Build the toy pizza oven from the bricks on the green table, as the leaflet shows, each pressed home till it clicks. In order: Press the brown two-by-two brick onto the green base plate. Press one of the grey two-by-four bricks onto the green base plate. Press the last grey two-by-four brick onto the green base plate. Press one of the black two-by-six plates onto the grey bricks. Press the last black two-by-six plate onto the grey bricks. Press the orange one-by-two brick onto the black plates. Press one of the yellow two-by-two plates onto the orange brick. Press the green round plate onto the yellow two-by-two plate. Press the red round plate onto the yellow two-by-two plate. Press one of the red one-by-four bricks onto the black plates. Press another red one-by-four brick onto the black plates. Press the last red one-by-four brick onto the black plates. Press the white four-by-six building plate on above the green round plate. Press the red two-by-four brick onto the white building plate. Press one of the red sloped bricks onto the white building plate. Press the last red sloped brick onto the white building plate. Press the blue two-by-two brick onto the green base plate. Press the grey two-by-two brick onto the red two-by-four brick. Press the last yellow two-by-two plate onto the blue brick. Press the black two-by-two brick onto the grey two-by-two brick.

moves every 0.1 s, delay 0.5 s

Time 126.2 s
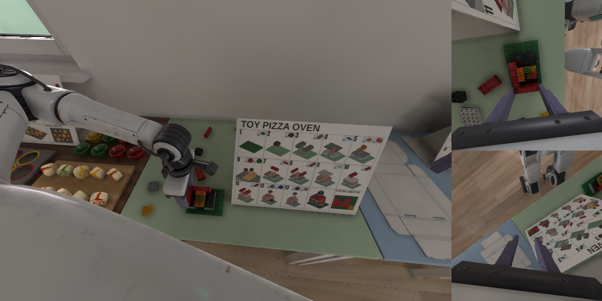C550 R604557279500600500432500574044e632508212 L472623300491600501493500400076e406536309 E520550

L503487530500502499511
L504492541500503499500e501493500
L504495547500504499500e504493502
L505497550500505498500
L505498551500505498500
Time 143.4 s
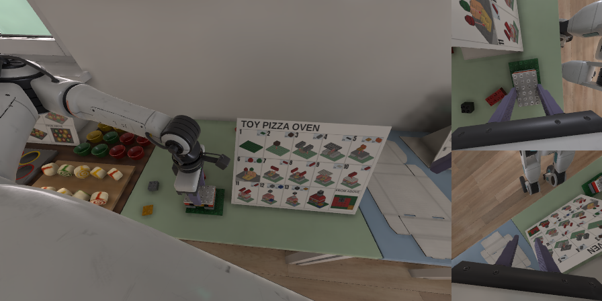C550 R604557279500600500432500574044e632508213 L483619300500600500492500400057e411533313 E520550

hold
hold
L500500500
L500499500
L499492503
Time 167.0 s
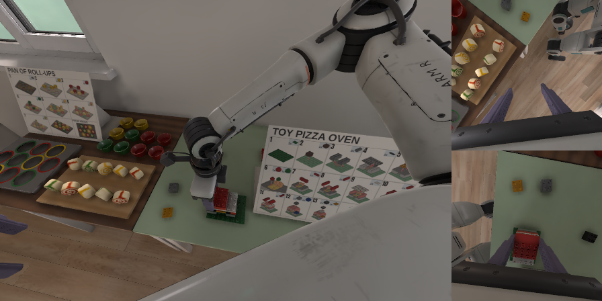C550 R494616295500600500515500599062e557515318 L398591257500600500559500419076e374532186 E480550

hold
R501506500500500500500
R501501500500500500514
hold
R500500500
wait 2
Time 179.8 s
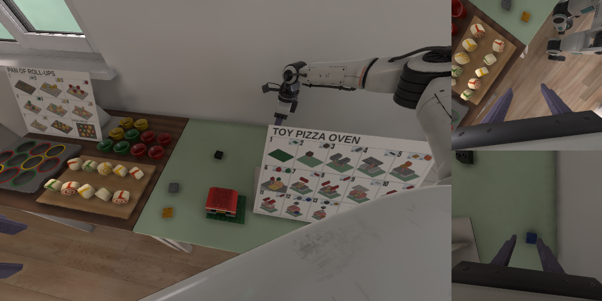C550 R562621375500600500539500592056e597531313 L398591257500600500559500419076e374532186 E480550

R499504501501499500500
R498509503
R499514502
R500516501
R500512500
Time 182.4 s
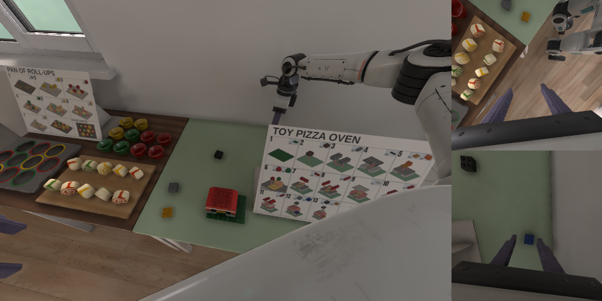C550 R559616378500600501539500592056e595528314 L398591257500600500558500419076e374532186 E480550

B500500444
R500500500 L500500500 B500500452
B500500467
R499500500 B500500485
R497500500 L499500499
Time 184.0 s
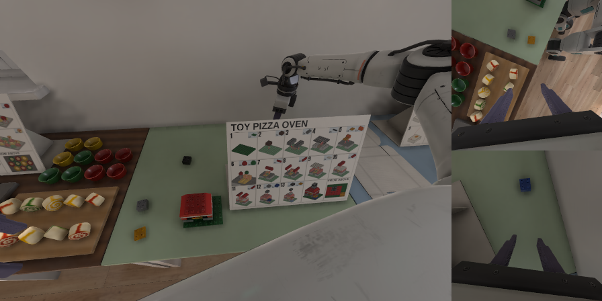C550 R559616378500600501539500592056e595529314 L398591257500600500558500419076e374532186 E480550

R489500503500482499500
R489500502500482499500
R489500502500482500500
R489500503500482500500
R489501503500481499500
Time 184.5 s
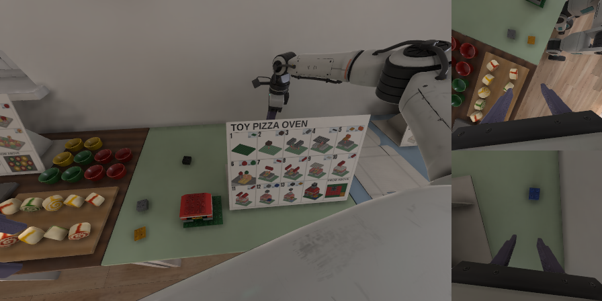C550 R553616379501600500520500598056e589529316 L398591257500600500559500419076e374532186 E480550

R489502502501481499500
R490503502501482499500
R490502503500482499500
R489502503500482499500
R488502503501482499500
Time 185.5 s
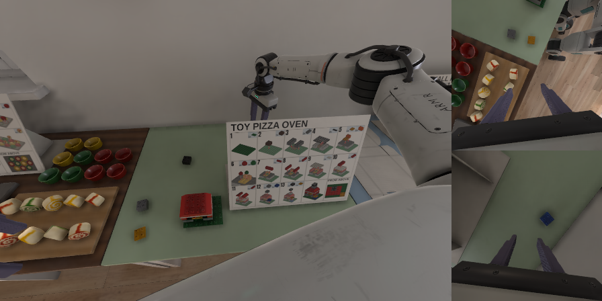C550 R541617382504600502451500587056e579532319 L398591257500600500558500419076e374532186 E480550

R489502503501481500500
R489502503501481500500
R489503503501482500500
R489503503501482500500
R489503503501482499500
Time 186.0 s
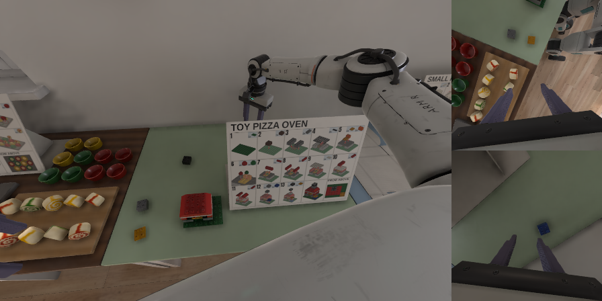C550 R534618383504600504422500562056e574533320 L398591257500600500558500419076e374532186 E480550

R490502502501484499500
R491503502501487500500
R488506503501493501500
R485508503500498500500
R488507502
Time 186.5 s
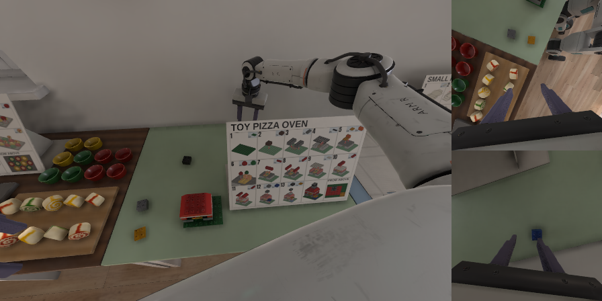C550 R528619385502600507405500530056e570535321 L398591257500600500558500419076e374532186 E480550

R494505502
hold
hold
hold
R500504498
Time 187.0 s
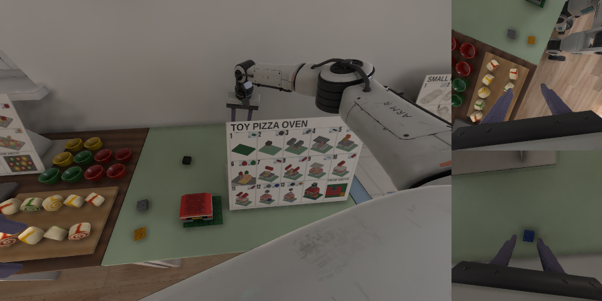C550 R521622386501600508401500514056e564538321 L398591257500600500559500419076e374532186 E480550

R500509496500499500500
R501514497
R501516499
R500512500
R499505501
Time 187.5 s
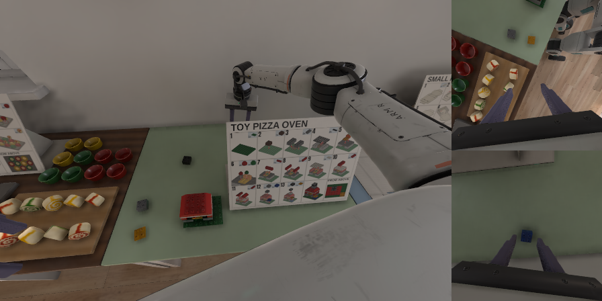C550 R521623387501600509401500515056e561539321 L398591257500600500558500419076e374532186 E480550

R499501500
hold
hold
hold
R500500500501500500463
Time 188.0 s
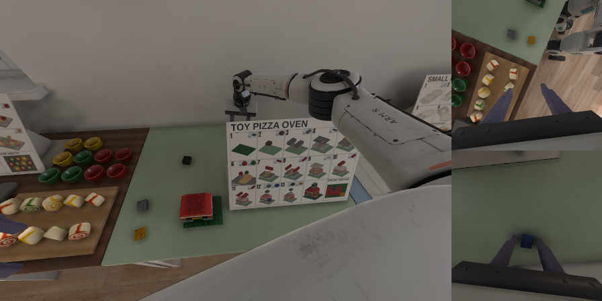C550 R521630386501600508401500514056e561542320 L398591257500600500558500419076e374532186 E480550

hold
hold
hold
hold
hold
R499495498e501493501
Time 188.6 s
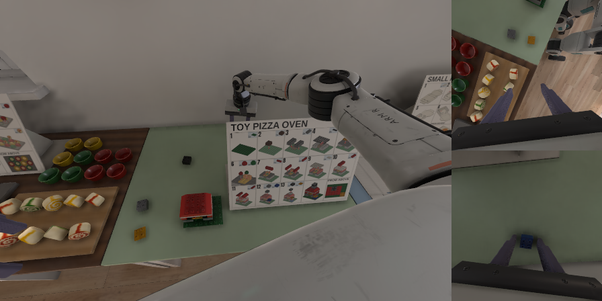C550 R521630386501600509401500514056e562542320 L398591257500600500559500419076e374532186 E480550

R497487495
R493479491500496500500
R489476485499490500500
R485474479499485500500
R482472475499483500500
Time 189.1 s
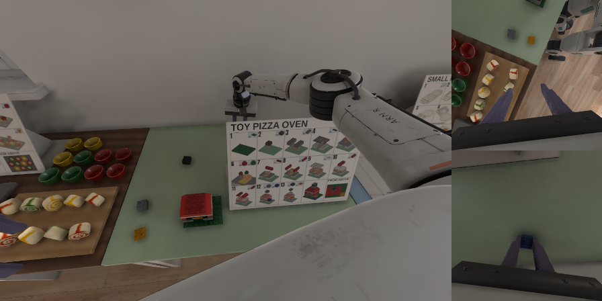C550 R521630386501600509401500514030e562542321 L398591257500600500559500419076e374532186 E480550

R481471474499482500500
R480472473499481500500
R480474472499481500500
R481475470499482500500
R480476469499482500500
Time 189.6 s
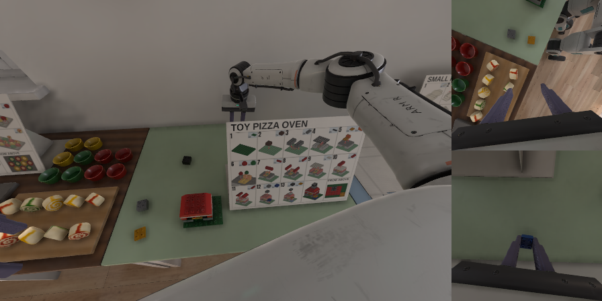C550 R516619379500600510400500500030e567533321 L398591257500600500558500419076e374532186 E480550

R480479467500481500500
R480482465500481500500e498487498
R481485464499482500500e496487498
R481488462499482500500
R482491461499482500500
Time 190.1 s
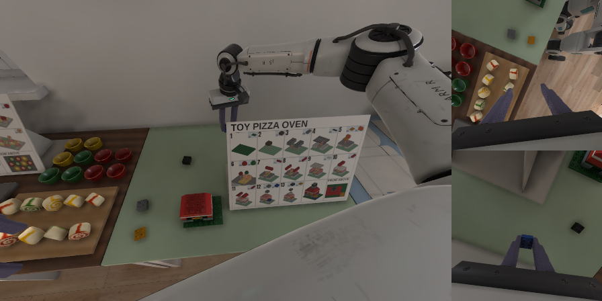C550 R506605365497600509405500468030e571524320 L398591257500600500559500419076e374532186 E480550

R484492461499482500500
R486490460499481500500
R490491458500481500500
R495494457500482500500
R501499458499482500500
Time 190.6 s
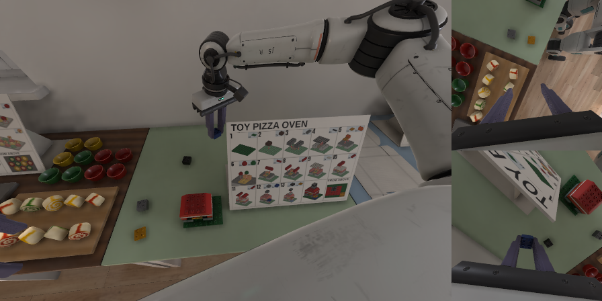C550 R494594344494600507424500434030e570517319 L398591257500600500558500419076e374532186 E480550

R506505459499481500500e505498499
R510512460499481500500e506499499
R513516461499482500500e506503500
R514518463499482500500e505507501
R515521465499482499500e502509502
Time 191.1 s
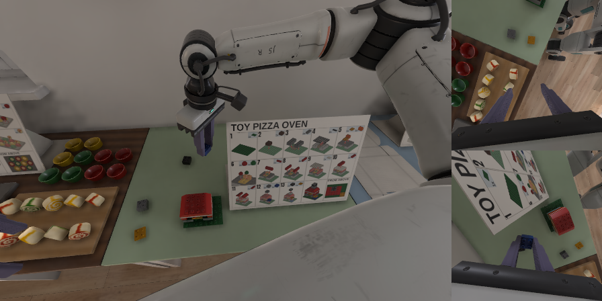C550 R488590321492600505452501412030e568514318 L398591257500600500558500419076e374532187 E480550

R514521468500483499500e500511503
R512519472500485500500e498510502
R510517477499489500500
R508516483499495500500
R505512489
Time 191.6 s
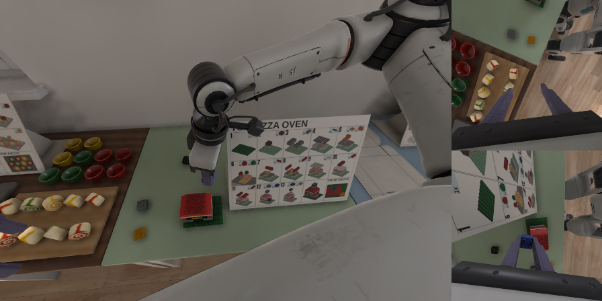C550 R494596299491600502487501401030e571515318 L398591257500600500559500419076e374532186 E480550

R503508494
R501504498
hold
R500500500
hold
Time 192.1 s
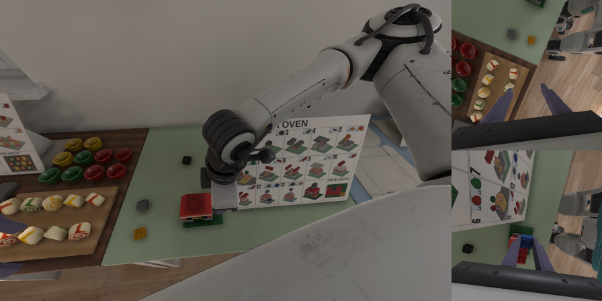C550 R500607285491600499510500400030e571520319 L398591257500600500559500419076e374532186 E480550

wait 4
R500508500
R501517500
R501524499500501500500
R500526499
R500522499
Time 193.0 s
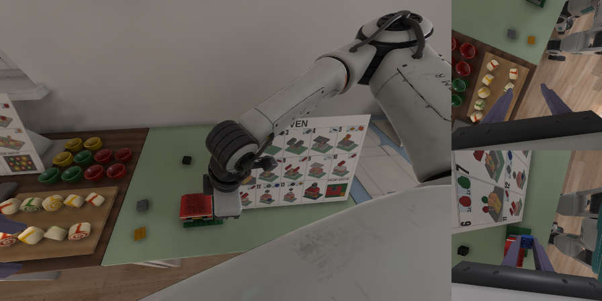C550 R501609283491600499510500400030e570521319 L398591257500600500558500419076e374532186 E480550

R500516499
R500510500
R501506500500501500500
hold
hold
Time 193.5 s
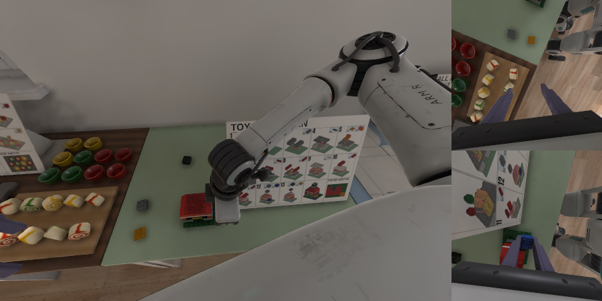C550 R501620283491600499509500400030e568527320 L398591257500600500558500419076e374532186 E480550

hold
hold
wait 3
R498503500500499500500
R497506501500498500500
R497508501
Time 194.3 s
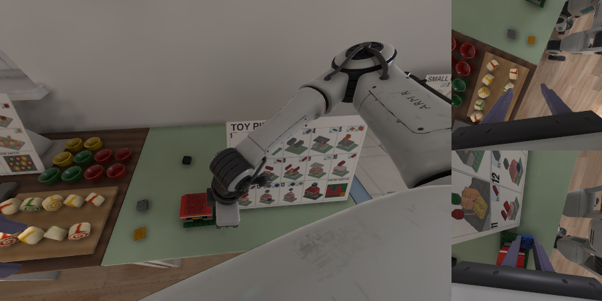C550 R502624283491600499508500400030e568531321 L398591257500600500559500419076e374532186 E480550

R498509500
R499507499
R499505500
R499507500
R500510500
hold
R500510500
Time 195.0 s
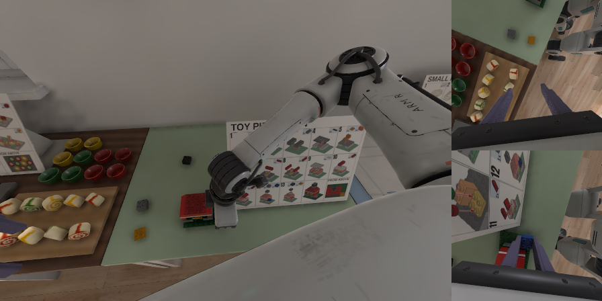C550 R500626283491600499510500400030e566533321 L398591257500600500559500419076e374532186 E480550

hold
hold
R500505500500500499500
R500499500
R500492500
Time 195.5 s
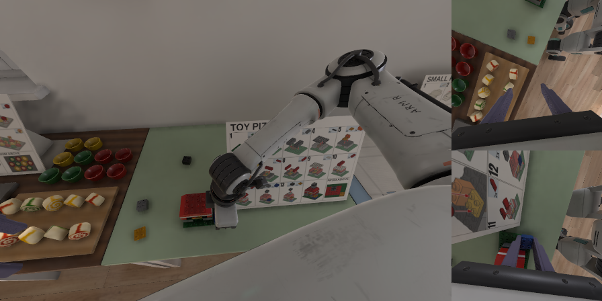C550 R500628283490600499510500400030e566534321 L398591258500600500558500419076e374532187 E480550

R499487500e497488499
R500490500
hold
hold
hold
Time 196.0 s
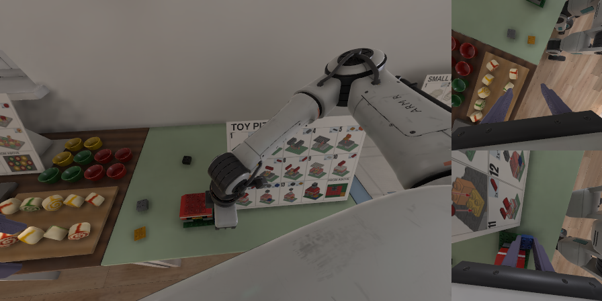C550 R500627283491600499510500400030e566533321 L398591257500600500559500419076e374532186 E480550

hold
R499503500
R498506499
R497508499
R497509500
R499508500
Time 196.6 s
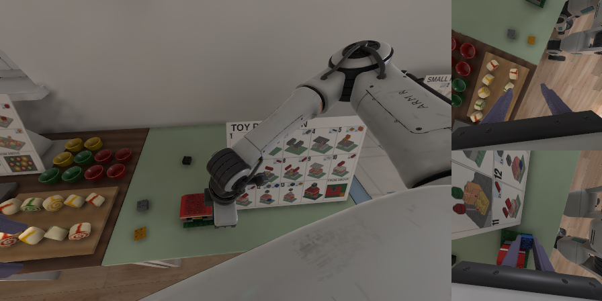C550 R500624283491600499510500400030e566530321 L398591257500600500558500419076e374532186 E480550

R500506500
R500506500
R500508500
R500508500
hold
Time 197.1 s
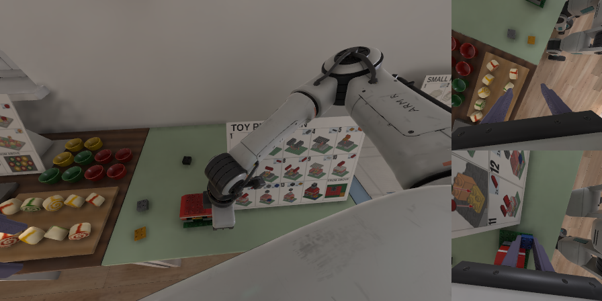C550 R499628283492600499510500400030e564533321 L398591257500600500559500419076e374532186 E480550

hold
R500503500
R500501500500500500514
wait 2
R500500500
R500497500
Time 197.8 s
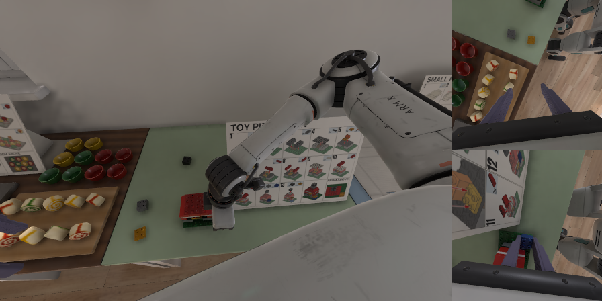C550 R499629283491600500510500400030e564534321 L398591257500600500558500419076e374532187 E480550

R500488500
R500479500
R500475500
R501477501
R500484500
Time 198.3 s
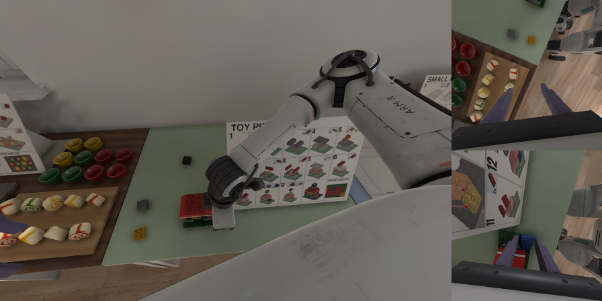C550 R499629283491600500510500400044e564534321 L398591257500600500559500419076e374532186 E480550

R499491499
R499496499
R500499500
hold
hold
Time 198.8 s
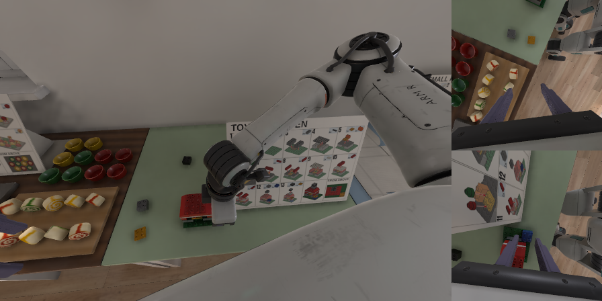C550 R499618283491600500510501400044e566528321 L398591257500600500558500419076e374532186 E480550

R500498500 L500498500
R500491500e500490500 L500491500e500492500
R500483500e500481500 L500483500e500483500
R500478500e500477500 L500478500e500478500
R500478500e500478500 L500478500e500478500
R500481500e500480500 L500481500e500479500
R500488500e500487500 L500488500e500486500
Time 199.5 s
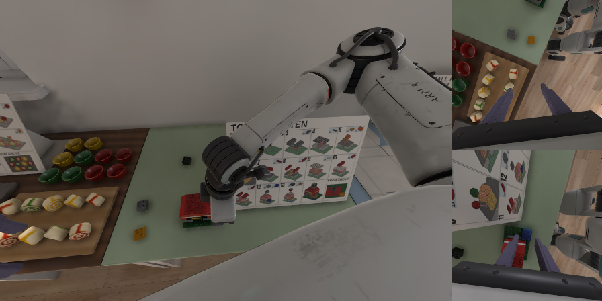C550 R499616283491600500510500400044e566526320 L398591257500600500558500419076e374532186 E480550

hold
hold
R505494504499502500500 L505506505
R511488508499504500500 L510512510500501500500
R514484512500508499500 L515519515499504500500
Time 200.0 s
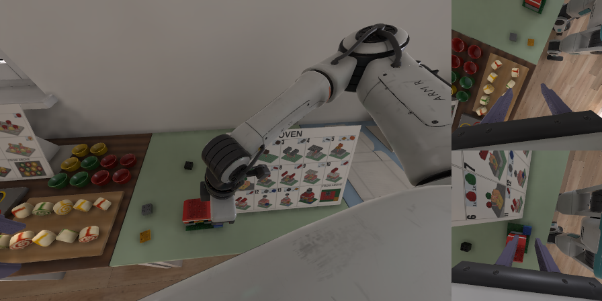C550 R499615283491600500510501400044e566524320 L398590257500600500559500419076e374530186 E480550

R515482514500512499500 L519523519500506500479
R517480516500515499500 L521527523500507500500
R520478517500517498500 L524529525500507500500
R521477517500518498500 L526529526501508500500
R520478517499518499500 L525529526501508499500
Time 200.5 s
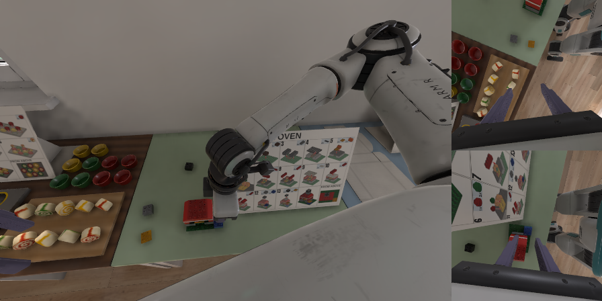C550 R501613285491600499507500400044e570524320 L400593260500600500558500419076e374530189 E480550

R520478518499517499500e526489488 L525530526501508499500
R520477518500517498500 L525530527501508500500
R520477517500518498500 L525530526501508500500
R520478517499518498500 L524530525501507500500
R521478518499517499500 L521527523501506500500
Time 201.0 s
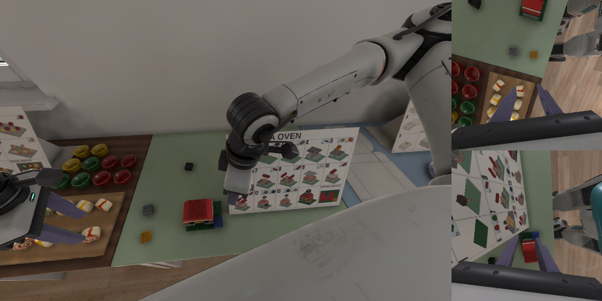C550 R510603292493600501481500402044e585518316 L411606271499600499548499412055e373530210 E480550

R521478518499517499500 L518523519501505499500
R520478517500518498500 L513518514501503499500
R520478517500517498500 L508514509501501500500
R521479519499517499500 L505510505
R521480520499518499500e512496489 L502505503
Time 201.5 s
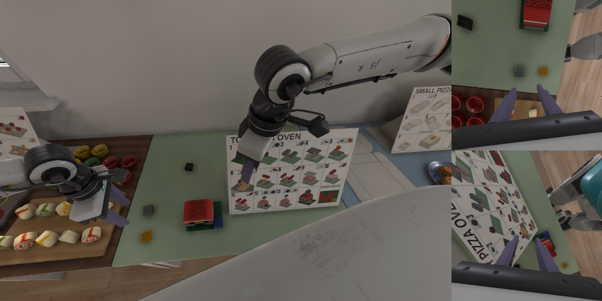C550 R521591302496600502449500414044e600514309 L425624285500600499534499406055e379536233 E480550

R520483521499518498500 L501502501
R520485522499517498500
R518489522499515499500
R515493521500512499500
R512495519500507499500
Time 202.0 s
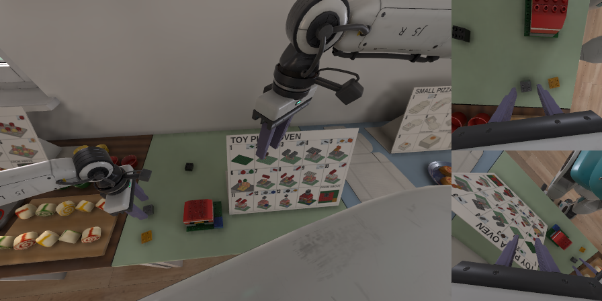C550 R534577313498600501421499438044e610514302 L433635293500600499528500404055e385541243 E480550

R511497516
R507498511
R504499506
hold
hold
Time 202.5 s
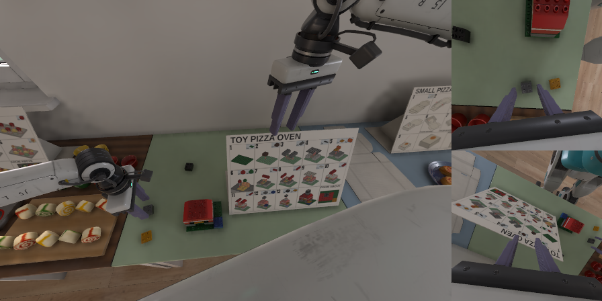C550 R543570324500600499407499463044e613513299 L433636294500600500528500404055e385541243 E480550

R500500500
hold
L500501500
L500505500500499500500
L500509500
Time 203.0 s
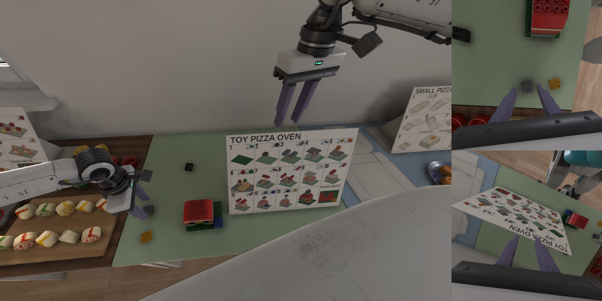C550 R547569330500600499406500466044e614514299 L433636294500600500528500404055e385541243 E480550

L500514500500499500500
L499516500
L499511500
L500505500
hold
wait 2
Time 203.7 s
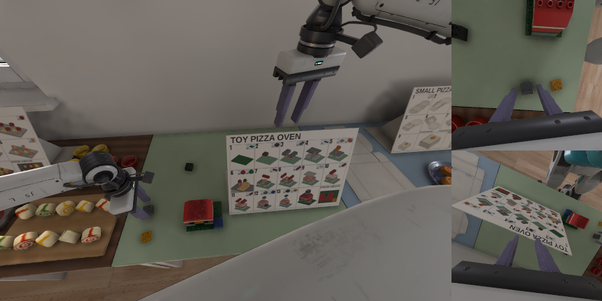C550 R547569330500600499406500466044e614514299 L433640294500600500530500404055e385543243 E480550

L500500500500500500463
hold
hold
hold
hold
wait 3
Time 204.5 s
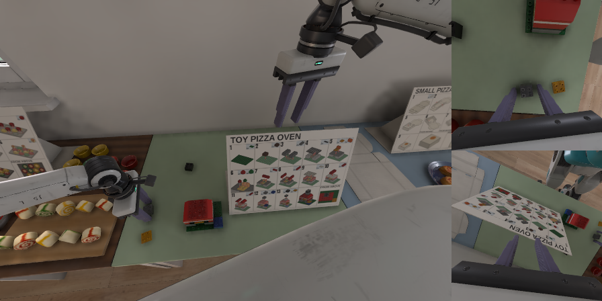C550 R547569330500600499406500466044e614514299 L433643294500600500530500404055e386545244 E480550

L502496500
L506488500
L514481500500501500500
L523477500500503500500
L531475500500505500500
L536472500500506500500
L539471499499506500500
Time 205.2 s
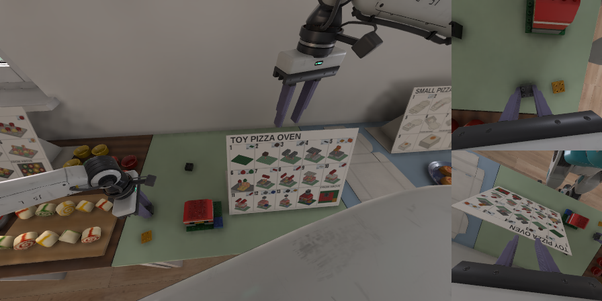C550 R547569330500600499406500466044e614514299 L433642294500600500530500404030e386545244 E480550

L539471499500505500500
L541474499500505500500
L544480499500506500500
L543488500499506500500e530493526
L539497500499505499500
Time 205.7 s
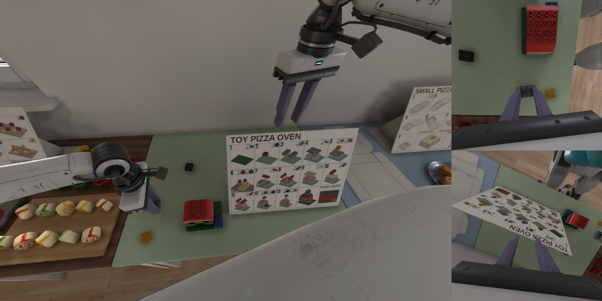C550 R547569330501600499406500466044e614514299 L447629294500600500523500403030e390540250 E480550

L531505500500503499500
L522509499
L513509499
L506507500
L502504501
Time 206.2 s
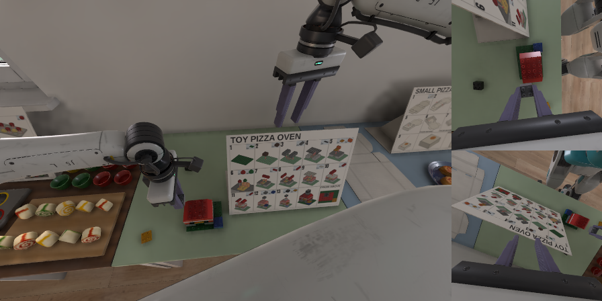C550 R547568330501600499406500466044e614514299 L470617293499600500512500401030e403535264 E480550

hold
hold
hold
hold
hold
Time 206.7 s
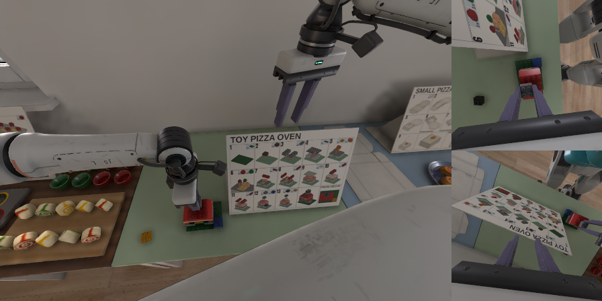C550 R547568330500600499406500466044e614514299 L481620293500600500510500400030e412537269 E480550

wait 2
L500502500
L501504500
L501504500500501500500
L500503500
L500503500
L500504500
L500506500
L500508500
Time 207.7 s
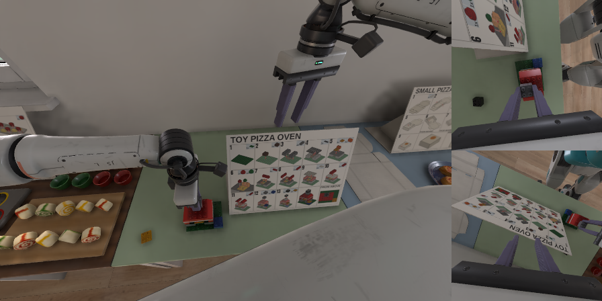C550 R547568330500600499406500466044e614514299 L481622293500600500510500400030e412538269 E480550

L500508500
L500506500
hold
hold
L500503500
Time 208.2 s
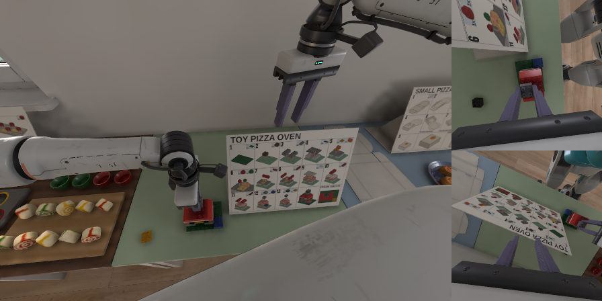C550 R547568330500600500406500466044e614514299 L481623293500600500509500400030e412539270 E480550

L500501500500500500514
hold
L500500500
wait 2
L500500500
L500499500
L500491500
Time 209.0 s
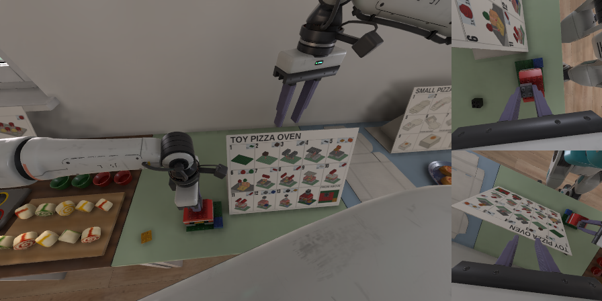C550 R547568330500600499406500466044e614514299 L481624293500600500509500400030e412539269 E480550

L497483499
L484485496500498500500
L469492493500496500511
L459498490500494500500
L455502487500493500500
L455507484500492500500
L457512481499492500500
